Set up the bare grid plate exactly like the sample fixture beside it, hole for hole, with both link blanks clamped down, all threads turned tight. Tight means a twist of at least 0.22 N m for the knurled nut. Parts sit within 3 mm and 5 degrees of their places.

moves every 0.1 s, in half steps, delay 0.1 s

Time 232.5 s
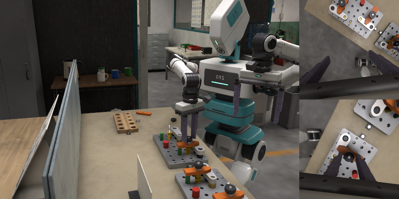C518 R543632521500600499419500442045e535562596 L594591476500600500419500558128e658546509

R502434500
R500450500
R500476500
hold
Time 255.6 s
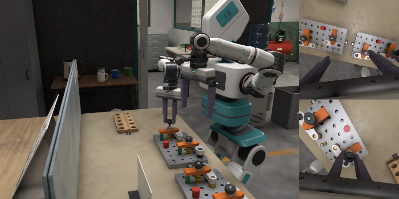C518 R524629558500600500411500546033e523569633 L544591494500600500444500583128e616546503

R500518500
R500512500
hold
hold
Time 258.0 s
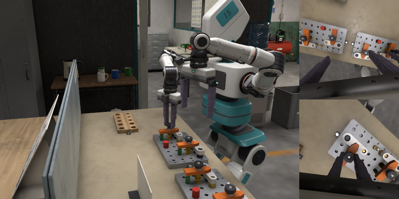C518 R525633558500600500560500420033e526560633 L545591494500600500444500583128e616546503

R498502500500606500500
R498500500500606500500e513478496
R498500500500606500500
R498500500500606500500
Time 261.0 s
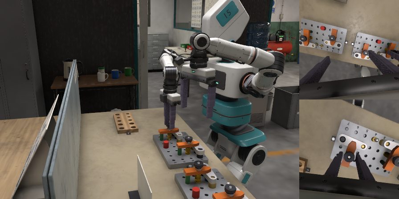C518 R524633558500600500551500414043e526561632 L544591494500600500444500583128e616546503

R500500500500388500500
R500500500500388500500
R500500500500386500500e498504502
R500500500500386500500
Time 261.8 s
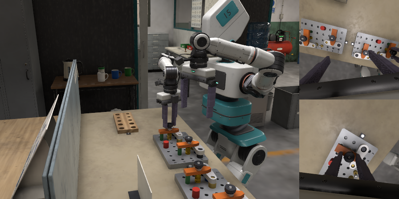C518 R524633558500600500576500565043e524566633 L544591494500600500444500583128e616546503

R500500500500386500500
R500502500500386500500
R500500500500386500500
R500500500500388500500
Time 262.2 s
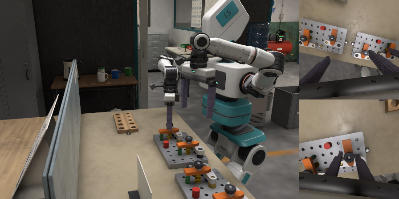C518 R524633558500600500500500600043e523568633 L544591494500600500444500583128e616546503

R500500500500388500500
R500500500500386500500
R500500500500386500500
R500500500500386500500
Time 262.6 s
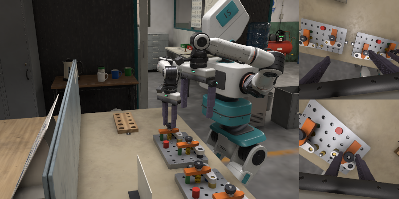C518 R524633558500600499424501565043e522571633 L544591494500600500444500583128e616546503

R500500500500412502460
R500500500500460502460
R500500500500490500460
hold
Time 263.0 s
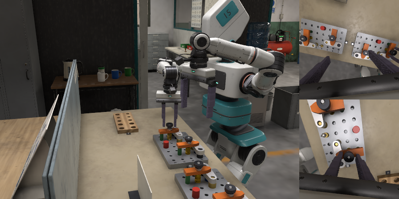C518 R524633558500600499400500509043e522572633 L544591494500600500444500583128e616546503

R498500500502502500466
R498500500
R498500500500526502500
R498500500500570502500
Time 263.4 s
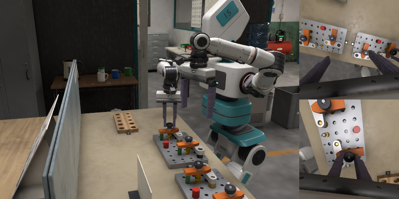C518 R525633558501600500400501509033e522572633 L544591494500600500444500583128e616546503

R498500500500602500500e502488500
R498500500500612500500
R498500500500612502500
R498500500500612500500
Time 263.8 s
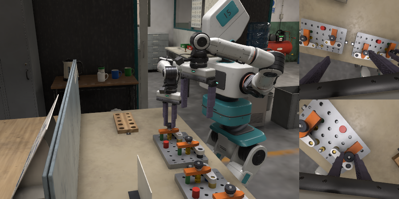C518 R525633558500600500428500569033e522570633 L544591494500600500444500583128e616546503

R498500500500612500500
R498500500502612500500
R498500500500612500500
R498500500500612502500
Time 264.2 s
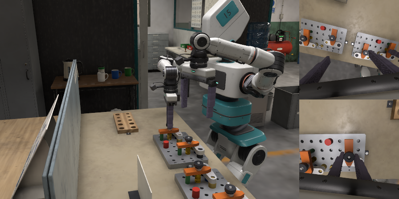C518 R525633558500600500505500600033e523569633 L544591494500600500444500583128e616546503

R498500500502612500500
R498500500500612500500e506482499
R498500500500612502500
R498500500500612502500
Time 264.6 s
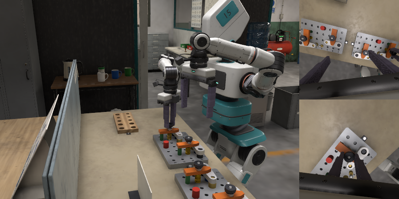C518 R525633558500600500578500562033e524566633 L544591494500600500444500583128e616546503

R498500500500612500500
R498500500500612500500
R498500500500612502500
R498500500500612500500
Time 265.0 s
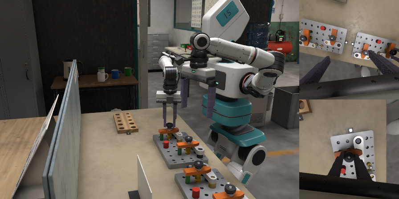C518 R525633558500600500596500471033e525563633 L544591494500600500444500583128e616546503

R498500500500612500500
R498500500502612500500
R498500500502612500500
R498500500500612502500
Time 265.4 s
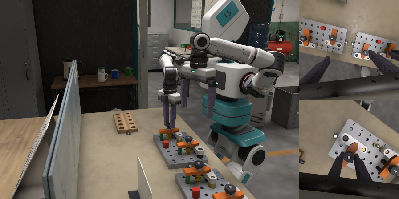C518 R525633558501600500550500414033e526561633 L544591494500600500444500583128e616546503

R498500500500612502500e512474498
R498500500502612500500
R498500500502612500500
R498500500502612500500
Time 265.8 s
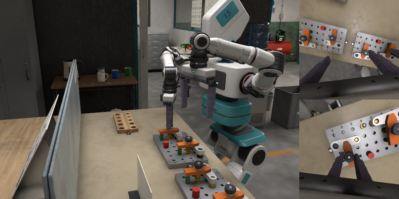C518 R525633558501600500467500405033e528557633 L545591494500600500444500583128e616546503

R498500500502612500500
R498500500500612500500
R498500500500588500500
R498500500502542500500
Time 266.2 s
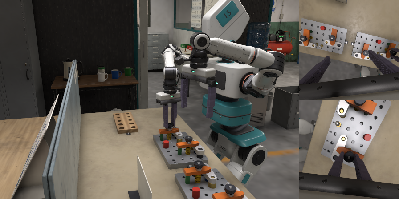C518 R525634558501600499407500463033e530553632 L544591494500600500444500583128e616546503

hold
hold
R498500500500500500510
hold
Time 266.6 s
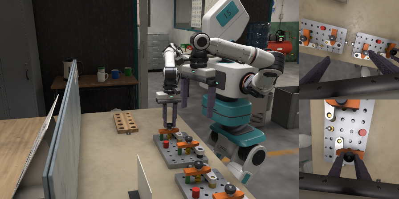C518 R525634558500600500402500481033e531552631 L544591494500600500444500583128e616546503

hold
R500500500500498500500
R502500500500490500500
R502500500500452500500
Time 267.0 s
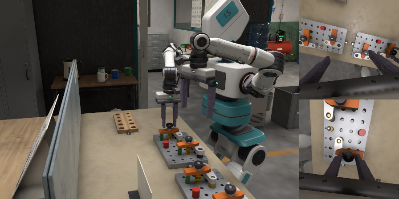C518 R524633558500600500402500481043e531552631 L544591494500600500444500583128e616546503

R502502500500410500500
R500502500500392500500
R500500500500388500500
R500500500500388500500
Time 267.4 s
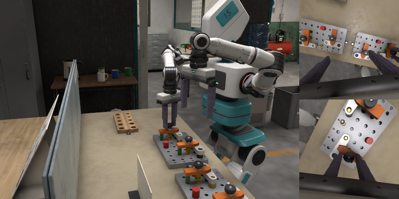C518 R524634558500600500428500431043e529555632 L544591494500600500444500583128e616546503

R500500500500388500500
R500500500500388500500
R500500500500388500500
R500500500500388500500
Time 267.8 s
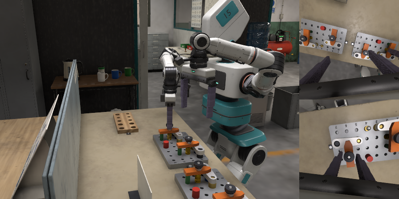C518 R524633558500600500506500400043e527559632 L544591494500600500444500583128e616546503

R500500500500388500500
R500500500500388500500
R500500500500388500500
R500500500500388500500
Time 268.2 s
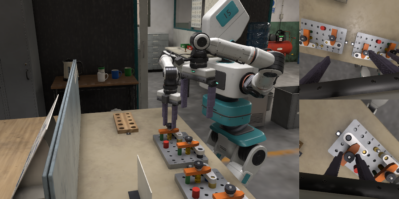C518 R524633558500600500585500448043e525563633 L544591494500600500444500583128e616546503

R500502500500388498500
R500500500500390500500e498504502
R500500500500390500500
R500500500500388500500
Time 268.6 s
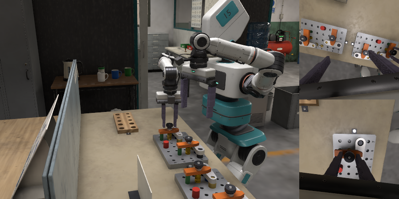C518 R524634558500600500598500520043e524565633 L544591494500600500444500583128e616546503

R500502500500388500500
R500500500500388500500
R500500500500388500500
R500500500500388500500
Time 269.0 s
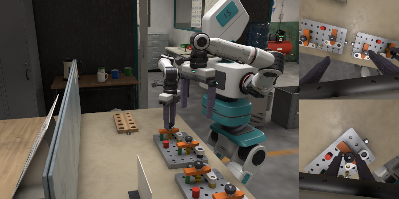C518 R524634558499600500540500592043e523568633 L544591494500600500444500583128e616546503

R500500500500388500500
R500500500502388500500
R500500500502388500500
R500500500500388500500
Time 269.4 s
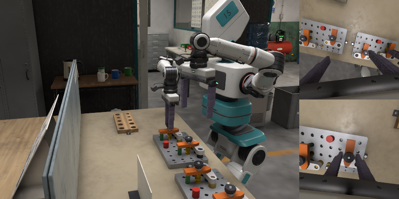C518 R524634558500600500466500594043e522570633 L544591494500600500444500583128e616546503

R500500500500388500500
R502500500500388500500
R500500500500396500460
R500500500500436500460
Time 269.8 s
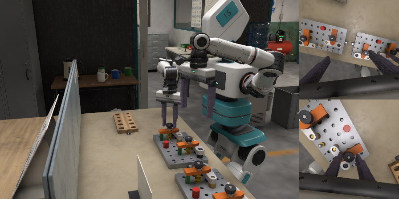C518 R524634558500600500407500536043e522572633 L544591494500600500444500583128e616546503

R500500500500478500460
hold
hold
R500500498500500500460
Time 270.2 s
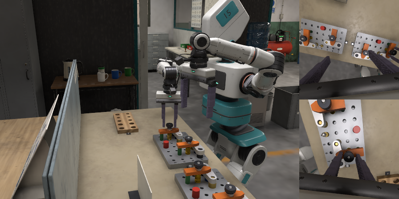C518 R524634558500600500400500508041e522572633 L544591494500600500444500583128e616546503

hold
hold
R498500500500510500500
R498500500500548500500
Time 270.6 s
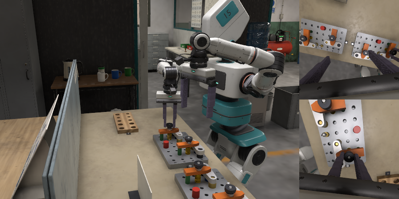C518 R525634558500600500400500508033e522572633 L544591494500600500444500583128e616546503

R498500500500590500500
R498500500500610500500e502486500
R498500500500612500500
R498500500500612500500
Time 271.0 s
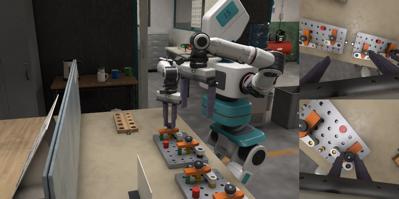C518 R525634558500600500427500569033e522571633 L544591494500600500444500583128e616546503

R498500500500612500500
R498500500500612500500
R498500500502612500500
R498500500502612500500
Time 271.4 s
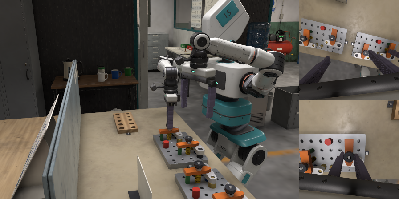C518 R525634558500600500504500600033e522569633 L544591494500600500444500583128e616546503

R498500500500612500500
R498500500500612500500
R498500500500612500500
R498500500500614500500e506482499
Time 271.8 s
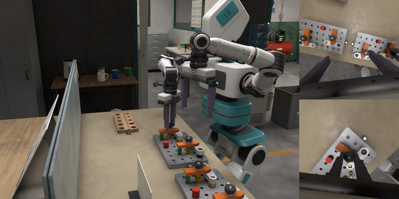C518 R525634558500600500578500563033e523567633 L544591494500600500444500583128e616546503

R498500500500614500500
R498500500500612500500
R498500500502612500500
R498500500500612500500
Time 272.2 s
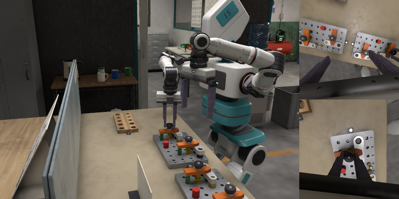C518 R525634558500600500598500481033e524564633 L544591494500600500444500583128e616546503

R498500500500612500500
R498500500500612500500
R498500500500612500500
R498500500500612500500
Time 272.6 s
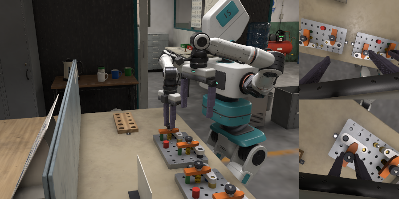C518 R525634558501600500550500414033e525562633 L544591494500600500444500583128e616546503

R498500500500612500500
R498500500500612500500
R498500500502612500500e515476496
R498500500502612500500
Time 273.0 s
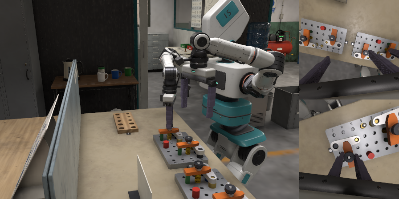C518 R525634558501600500467500405033e527558633 L544591494500600500444500583128e616546503

R498500500502612500500
R498500500502612500500
R498500500502604500500
R498500500500564500500
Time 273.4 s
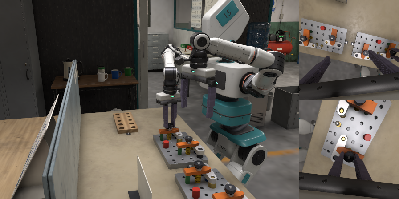C518 R525634558500600500408500462033e530554632 L544591494500600500444500583128e616546503

R498500500500522500500
hold
hold
R498500500500500500510
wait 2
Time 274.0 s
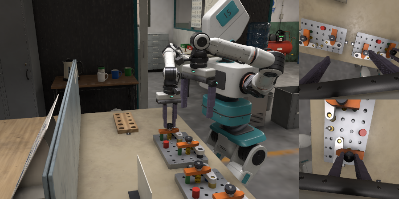C518 R525634558500600499402500480033e531552632 L544591494500600500444500583128e616546503

hold
hold
hold
R502500498500474500500
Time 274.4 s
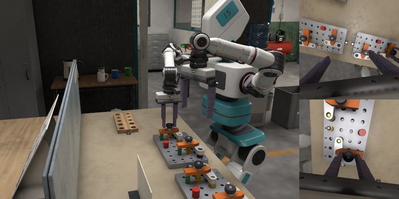C518 R524634558500600499402500480043e531552632 L544591494500600500444500583128e616546503

R502500500500428500500
R500500500500398500500
R500500500500388500500
R500500500500388500500
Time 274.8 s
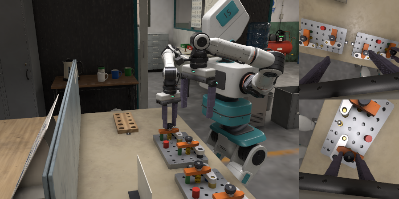C518 R524634558501600500421500438043e529555632 L544591494500600500444500583128e616546503

R500500500500388500500
R500502500500388500500
R500500500500388500500
R500500500500388500500
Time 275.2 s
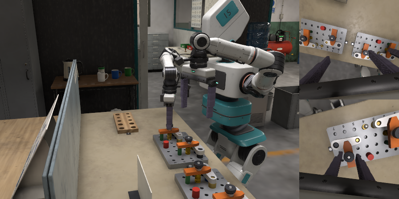C518 R524634558501600500495500400043e527559632 L544591494500600500444500583128e616546503

R500500500498388500500
R500502502500388500500
R500500500500388500500
R500500498500388500500
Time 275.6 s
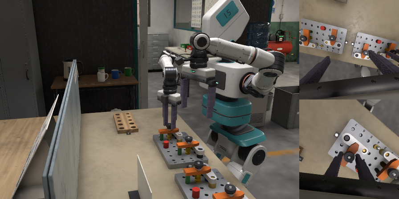C518 R524634558500600501573500431043e525563633 L544591494500600500444500583128e616546503

R500500500500388500500
R500500500500388500500
R500500500500390500500
R500500500498390500500
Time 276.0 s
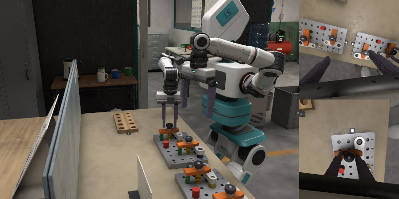C518 R524634558500600501599500510043e524566632 L544591494500600500444500583128e616546503

R500500500500388500500e497504504
R500500500500388500500
R500500500500388500500
R500502500502388500500
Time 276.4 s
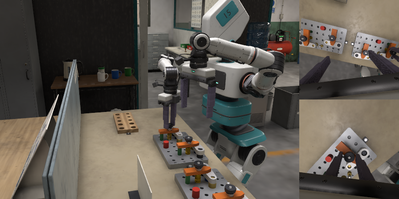C518 R524634558499600500549501587043e523568633 L544591494500600500444500583128e616546503

R500500500502388500500
R500500500500388500500
R500500500500388500500
R500500500500388500500
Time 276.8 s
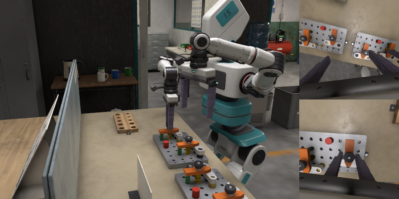C518 R524634558499600500476500597043e522570633 L544591494500600500444500583128e616546503

R500500500500388500500
R500500500500388500500
R500500500500388500500
R500500500500414500460
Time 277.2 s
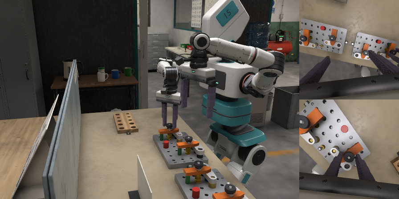C518 R524634558500600499411500545043e522572633 L544591494500600500444500583128e616546503

R500500500500460500460
R500500500502490500460
hold
hold
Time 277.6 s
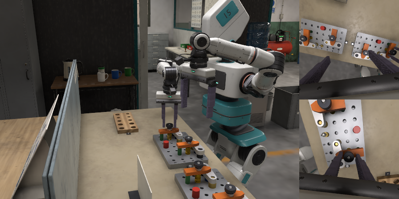C518 R524634558500600500400500507043e522572633 L544591494500600500444500583128e616546503

R498500500498500502490
R498500500498526502490
R498500500500572500490
R498500500502602500500
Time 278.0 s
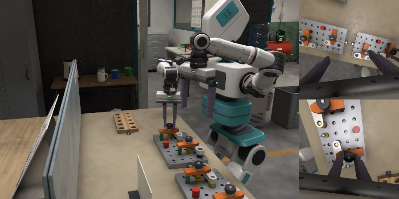C518 R525634558500600499401500515033e522572633 L544591494500600500444500583128e616546503

R498500500500612500500
R498500500500612500500e502488502
R498500500500612500500
R498500500500612500500
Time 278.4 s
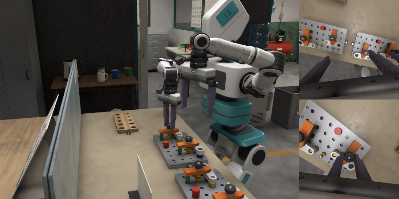C518 R525634558500600500443500582033e522571633 L544591494500600500444500583128e616546503

R498500500500612502500
R498500500500612502500
R498500500500612500500
R498500500500612500500
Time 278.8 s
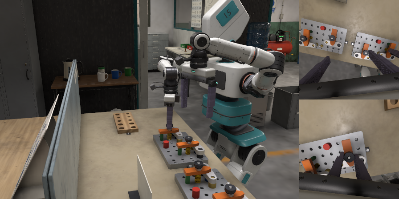C518 R525634558500600500525500597033e523569633 L544591494500600500444500583128e616546503

R498500500500612500500e506482499
R498500500500612500500
R498500500500612500500
R498500500500612500500
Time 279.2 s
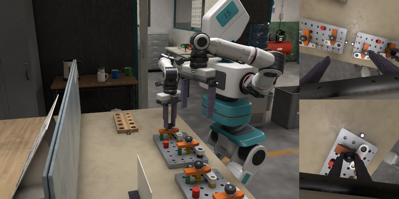C518 R525634558500600500589500545033e524566633 L545591494500600500444500583128e616546503

R498500500502612500500
R498500500502612500500
R498500500500612500500
R498500500500612502500
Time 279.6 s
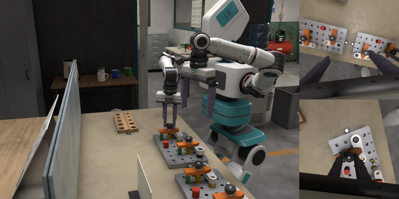C518 R525634558500600501592500462033e525564632 L544591494500600500444500583128e616546503

R498500500500612502500
R498500500500612502500
R498500500500612500500
R498500500500612500500
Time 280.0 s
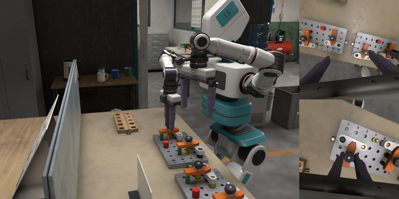C518 R525634558501600500532500405033e526561633 L544591494500600500444500583128e616546503

R498500500500612500500
R498500500502612502500e515476496
R498500500502612500500
R498500500500612500500
